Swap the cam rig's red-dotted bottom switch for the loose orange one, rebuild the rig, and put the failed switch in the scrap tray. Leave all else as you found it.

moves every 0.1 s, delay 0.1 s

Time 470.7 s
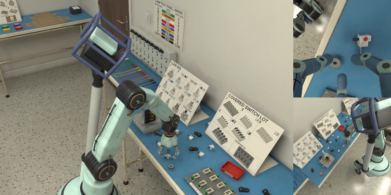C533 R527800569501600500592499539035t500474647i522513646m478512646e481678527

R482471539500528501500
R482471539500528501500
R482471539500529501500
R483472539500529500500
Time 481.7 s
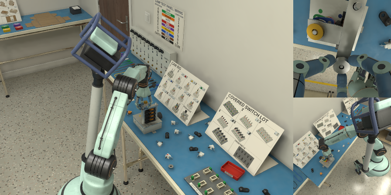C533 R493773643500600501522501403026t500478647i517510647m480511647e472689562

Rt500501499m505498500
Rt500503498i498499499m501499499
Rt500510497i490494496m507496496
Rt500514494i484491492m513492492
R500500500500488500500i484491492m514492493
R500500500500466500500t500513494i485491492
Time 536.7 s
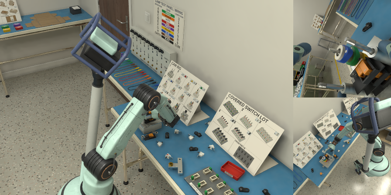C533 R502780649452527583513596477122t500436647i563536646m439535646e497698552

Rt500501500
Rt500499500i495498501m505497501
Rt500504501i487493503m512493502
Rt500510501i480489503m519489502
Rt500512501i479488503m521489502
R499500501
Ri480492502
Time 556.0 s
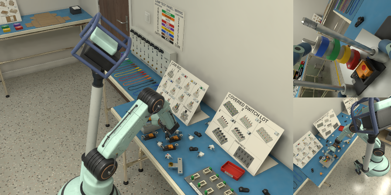C533 R502793650451526583513597477122t500437647i563536647m438536647e502706557

Ri480490502m519490502
hold
Rt500501500
hold
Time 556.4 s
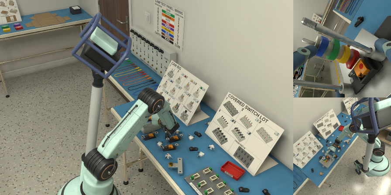C533 R502793649452526583513596477111t500446648i562530648m439530648e502706557

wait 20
R500499499
R501495497
R501480498
R501465499
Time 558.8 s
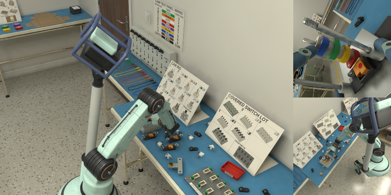C533 R502792649451526583513597477110t500446648i561529648m439529648e502705557

R500458499
R500457500
R500456500
R500458500
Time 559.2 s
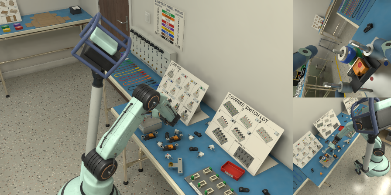C533 R503775649452526584513596477109t500446648i560529648m440529648e496695550

R500457500
R503460497500501500500
R514475484500506499500
R525491469499512499500
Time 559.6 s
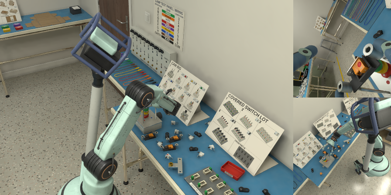C533 R503757648452527584513596477109t500446648i560529648m440529648e489687543

R532503461498516500500
R533509459498517500500
R532513460499516499500
R532514460499517499500
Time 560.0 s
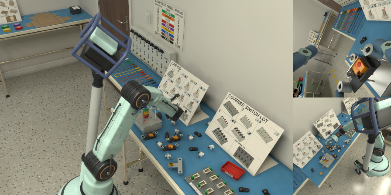C533 R516756633472528592508596473109t500446648i560528648m440528648e486681532

R532517460499517500500
R532520461499518500500
R531524462499518499500
R529526464499518499500
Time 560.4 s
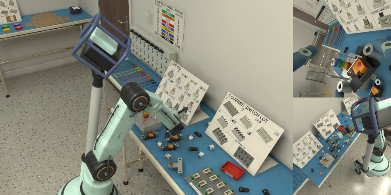C533 R531764615496529596501596471109t500446648i560528648m440528648e485679525

R529530465499519500500
R528532466500518500500
R528533466501519499500
R528533466501519499500
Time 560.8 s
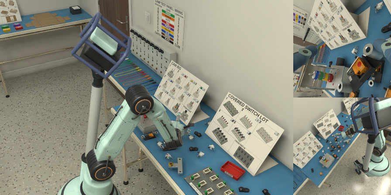C533 R544776599522529593493596471109t500446648i560528648m440528648e491682524

R528534466501519499500
R526533468501518499500
R519531477501513499500
R512530486501508500500
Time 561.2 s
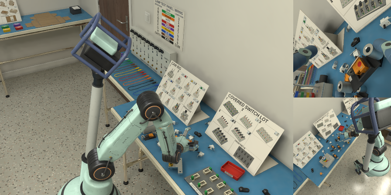C533 R557790585546527584488596476109t500446648i560528648m440528648e503690523

R505526494500504500500
R502523498
R500520500
R500519500
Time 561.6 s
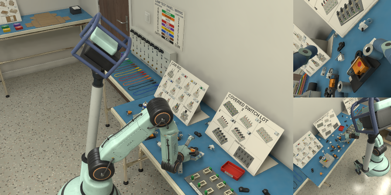C533 R560801581553526581486597478109t500446648i560528648m440528648e512700525

R500511500
R500504500
hold
hold
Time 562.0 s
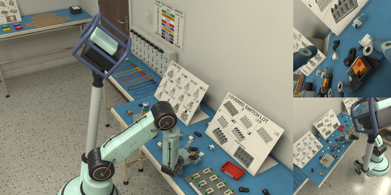C533 R560806581553526581486597478109t500446648i560528648m440528648e516704526

hold
Ri483494502m517494502
Rt500494500i489497502m511498502
Rt500482501i501505502m499505502
Rt500478499i511510499m490510499
Rt500479498i512511498m489511498
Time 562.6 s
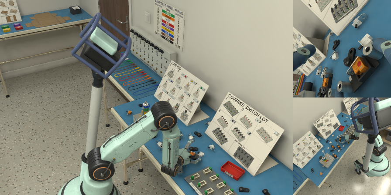C533 R560806581553526581486597478115t500439649i561529648m439529649e516704526

Ri509510497m491509497
Ri503505499m497505499
Ri500502500
Ri499500500m501500500
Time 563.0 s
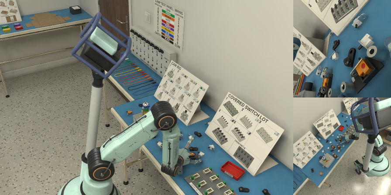C533 R560806581553526581486597478142t500418647i572541646m428541647e516704526

hold
hold
hold
R497493496
R495487493
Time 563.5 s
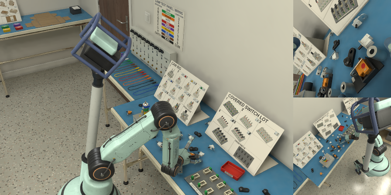C533 R560806581553526581486597478142t500418647i571541647m429541647e516704526

R494484491
R495485492
R496491496
hold
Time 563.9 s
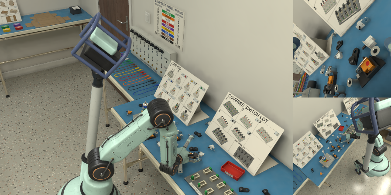C533 R558800577553526581486597478142t500418647i571541647m429541647e511698523

R500500500
hold
R500497500498499498500t500505500i495497500m505497500
R501482501485493486500t500512500i490494500m510494500
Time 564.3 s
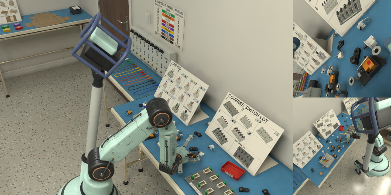C533 R558799577553526581486596478142t500418647i571541647m429541647e511697522

R501466503472487474500i490494500m510494500
R500458504466484469500t500509500i491494500m509495500
R500457504465481468500t500506500i490494500m509495500
R501458504465479470500t500506500i490494500m509495500
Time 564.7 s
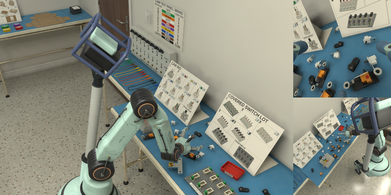C533 R558785578550539577529576442120t500431647i559534647m441534647e495684520

R502458504466477471500t500506500i490495500m509495500
R502458503468475472500t500506500i490495500m509495500
R502458504468473473500t500507500i490494500m509494500
R502459504469471474500t500508500i490494500m510494500
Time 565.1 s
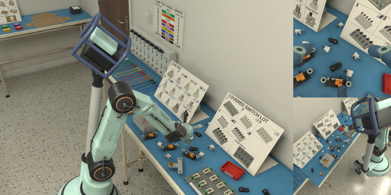C533 R558767580545556570575519437097t500439647i546527647m452528647e472673516

R501461504471469475500t500508500i490494500m510494500
R502467504471466477500t500509500i490494500m510494500
R502474504472464478500t500508500i489494500m511494500
R502485503473463479500t500509500i489494500m511494500
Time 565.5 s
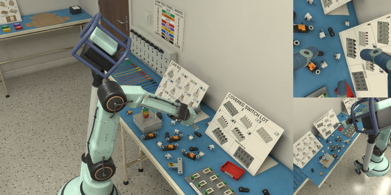C533 R559751581537570561593467482072t500449647i535520647m464521647e463670513

R501494503473461479500t500512500i489494500m511494500
R501506504473460480500t500512500i489493500m511494500
R501516504474461481500t500513500i489493500m511493500
R501526504476460483500t500514499i495497499m507496499
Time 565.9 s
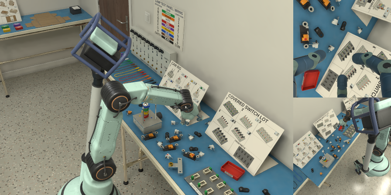C533 R559751582529583548568447551044t500463647i522513647m476514647e466671515

R501533504477459485500t500514499i495497499m506497499
R501538504478457487500t500513500m504498500
R501540504479456489500t500502499i494497498m506497498
R501541503480454491500t500503500i499499500m502499500
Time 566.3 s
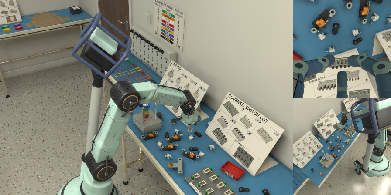C533 R559766584521592534510463592023t500479647i516509646m483510647e475675520

R501541503481454493500t500503499i497498499m504498498
R501541504482453495500t500509498i493496497m507495497
R501540504484452496500t500501500i499500500m501499500
R501540504486452498500t500503498i496498498m504498498
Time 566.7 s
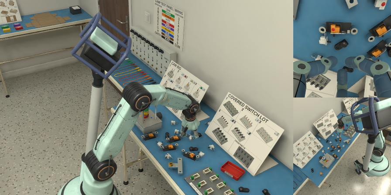C533 R560784585512598519442491581012t500484645i511506644m489506644e487681529

R501541504486452500500t500498501i505503502m495503502
R501540504488452502500t500499501
R501539503489454504500
R501524502494471503500i502501501
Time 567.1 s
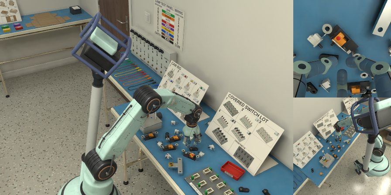C533 R560802586502600503402501522017t500482646i514508646m486508646e498691539

R500507501
R499500499500499499500
hold
hold
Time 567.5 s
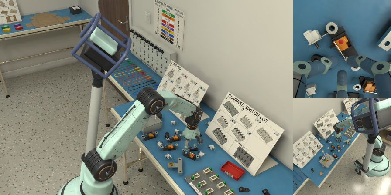C533 R560806586500600500400500505019t500482646i515509646m485509646e502696543

R501509500500501500500
R500518499
R500519499
R500514500
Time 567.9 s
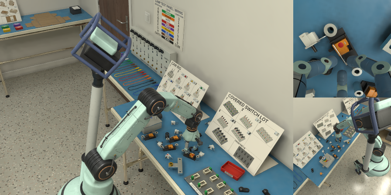C533 R560811586500600500400500506019t500482646i515509646m485509646e503697543

R500507500
hold
R500500500
hold
Rt500505500i496498500m503498500
hold
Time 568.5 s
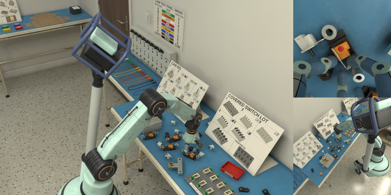C533 R560814586500600500400500506019t500482646i515509646m485509646e505699544

R499500499m504498500
Rt500505500i496498500m504498500
R499500499i496498500m504498500
Rt500505500i496498500m504498500
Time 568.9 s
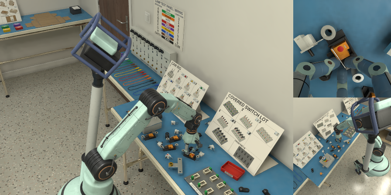C533 R560814586500600500400500506009t500488647i511506646m489506646e504699544

Rt500505500i496497500m504498500
Rt500505500i501500500m504498500
Rt500505499m504497500
Rt500503499i496498498m502499499
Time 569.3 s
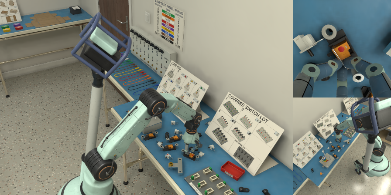C533 R560813586500600500400500506003t500492647i510506647m493505647e504699544

Rt500506496i490494495m507496495
R500499500t500505497i491494496m506496496
R500493500t500506496i491494495m507496495
R500486500t500507496i490494495m508495495
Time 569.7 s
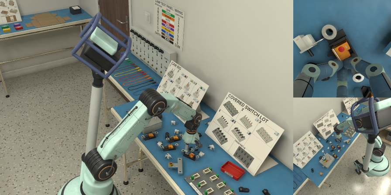C533 R560813586500600500400500506000t500493647i509505647m493504646e504699544

R500477500t500508496i489494494m509495494
R501468500
R504462500501500500500
R509463499502500499500
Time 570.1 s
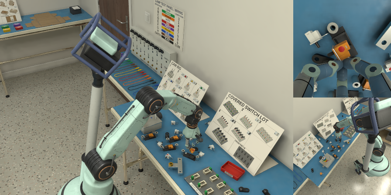C533 R560801586500600500400500506000t500494646i508505647m494504646e501695542

R525472497503499499500
R542482495504498498500
R552496494504498498500
R551509495504498497500
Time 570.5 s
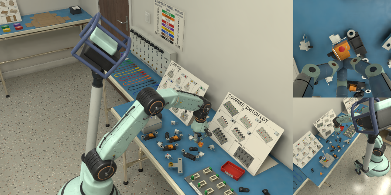C533 R573790584503600505400502504000t500494647i508505647m494504646e502694539

R542525496504498497500t500509495i488493492m511494493
R532537497504498497500t500510494i486492491m512493492
R522541497503499497500m513493492
R513540498502499498500t500510494
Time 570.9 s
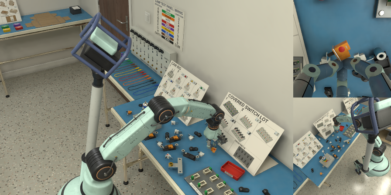C533 R590802582505599511400505501000t500494646i508505646m494504646e513707540

R506530499
R502520500501500499500t500509495i488493493m510494493
R500509501t500508496i489493494m509495494
R499503500t500507496i490494494m509495495
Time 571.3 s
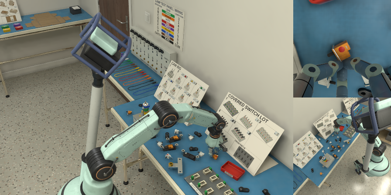C533 R593814582506599512400506501000t500494646i508505646m494504646e518714541

hold
hold
Rt500506497i492495496m507496496
Rt500502499i497498499m502499499
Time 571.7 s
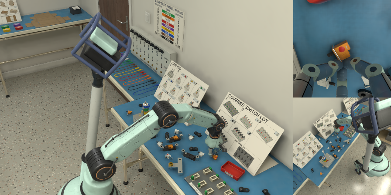C533 R593814582507599512400507501000t500493646i508505647m494504646e518714541

Rt500499500i501501500m499501500
Rt500497500i503502500m497502500
Rt500495500i504503500m496503500
Rt500491500i508504499m493504500
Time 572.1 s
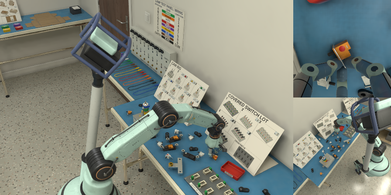C533 R593814582507599512400507501004t500491646i510506647m492505646e518714541

Rt500492500i505503499
Ri503501500
hold
Rt500499500m499501500
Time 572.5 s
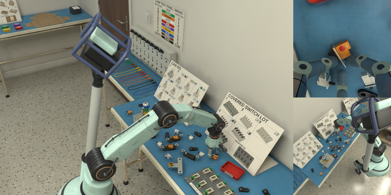C533 R593814582507599512400507501019t500483646i516509647m485508646e518714541

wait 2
R499485501500501500500
R497469503500504500500
R488461509500514502500
R479459517501525505500
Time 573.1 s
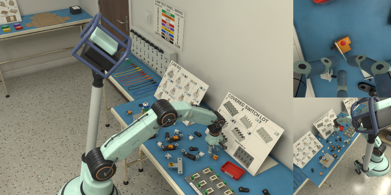C533 R592808583507599512400507504020t500482646i516509647m485509646e516710540

R475460520501530506500
R474460521501532506500
R473460521500532506500
R472460522500533506500
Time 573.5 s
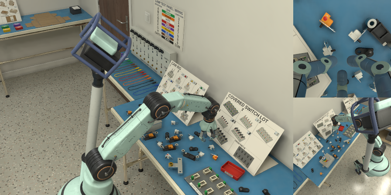C533 R582790591505599512410500544020t500482646i516509647m485509646e508701541

R471463523500534505500
R469468525500534505500
R466474527500535506500
R463481529500535506500
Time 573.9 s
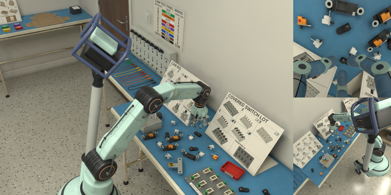C533 R569774601504599510444494583020t500482646i516509647m485509646e499694543

R460488531499535506500
R459495532499534506500
R458499533499533505500
R459500532499532505500
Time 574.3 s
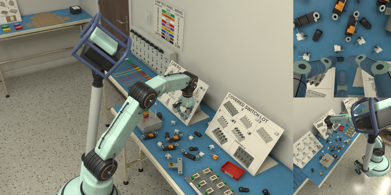C533 R552768614500600509494491599020t500482646i516509647m485509646e492691547

R459499532499532505500
R459500533499533505500
R459500533499533504500
R459500532498532504500
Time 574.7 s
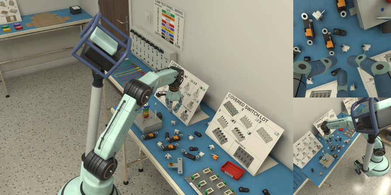C533 R533768629498600508542494590020t500482646i516509647m485509646e487690553

R458500532498533504500
R459501532498533504500
R459500532498533504500
R459500532498533504500
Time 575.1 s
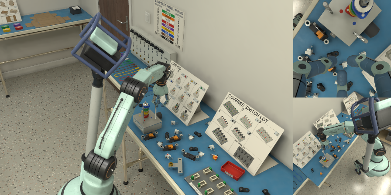C533 R515768643496600506580500560020t500482646i516509647m485509646e481693561

R459500532498532504500
R458500533497533504500
R459501532497533503500
R460504532497533503500
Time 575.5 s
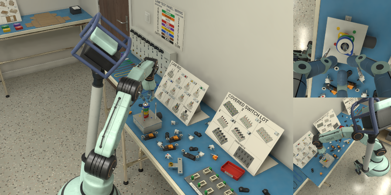C533 R497767657493600505599507514020t500482646i516509647m485509646e475698571

R462511530496534504500
R464519529496536504500
R468529526496537503500
R472537522496537503500
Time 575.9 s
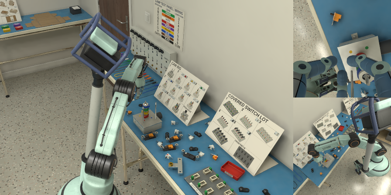C533 R480772671490599504592511462020t500482646i516509647m485509646e468708583

R477543517496535503500
R480547515496533503500
R483548514495533502500
R485544513496530502500
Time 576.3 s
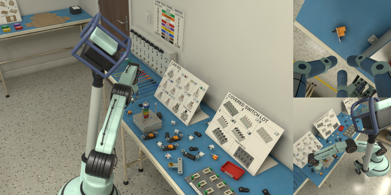C533 R469790679487599503559510420020t500482646i516509647m485509646e464719592

R490526508498518501500
R497507502
R500500500500501500500
hold
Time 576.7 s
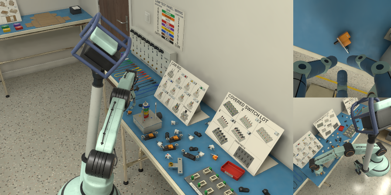C533 R464803682486599502533507406020t500482646i516509647m485509646e462727596

hold
R501510500501498500500
R501519499501496500500
R502522500500495500500
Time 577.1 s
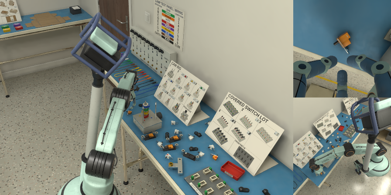C533 R464804683486599503534507406020t500482646i516509647m485509646e463728596

R502519500500496500500
R501516500
R500511500
R500506500
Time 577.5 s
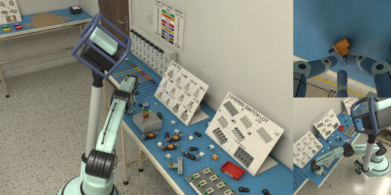C533 R465812682486599502539507408020t500482646i516509647m485509646e463731597

R500502500
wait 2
Rt500505500i495497500m503498500
R501500500
Rt500505500m504498500
